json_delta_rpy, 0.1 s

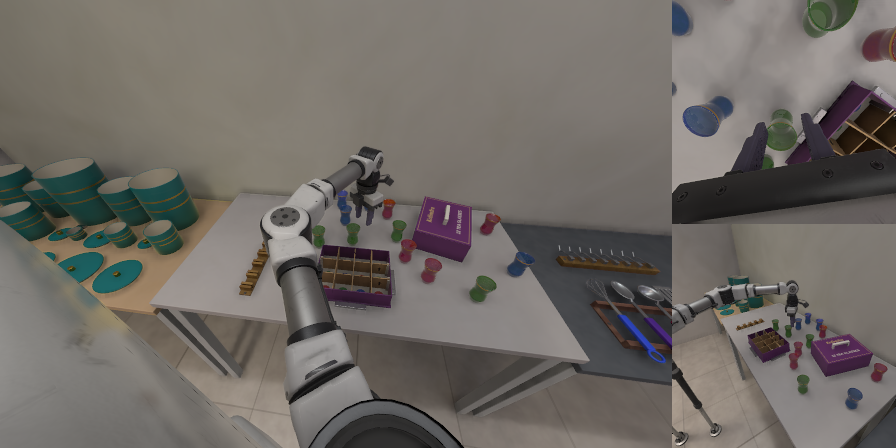R 837 258 117, 1 0 -100, -40 -92 -1, 44. Base. Camera 244 41 627, 66 37 -65, 49 -87 0

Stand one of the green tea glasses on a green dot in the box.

{"arm": {"position": {"x": -4.3, "y": 5.5, "z": 0.1}, "grip": 0.66}}
